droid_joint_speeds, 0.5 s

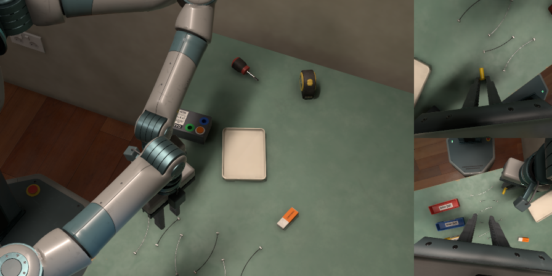R joints 87 4 -85 84 -92 94 -88, 589 89 184, -3 1 -100, 22 98 0, 36. L joints 92 43 -123 123 68 -61 64, 489 214 16, 7 -3 -100, -37 -93 0, 19. Torso joints 705. Camera 1029 -449 1573, -29 46 -84, 85 53 0

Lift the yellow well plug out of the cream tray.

[0.00, 0.00, 0.00, 0.00, 0.00, 0.00, 0.00, 0.72, 0.00, -0.01, 0.00, -0.01, 0.02, -0.01, -0.01, 0.75, 0.000]
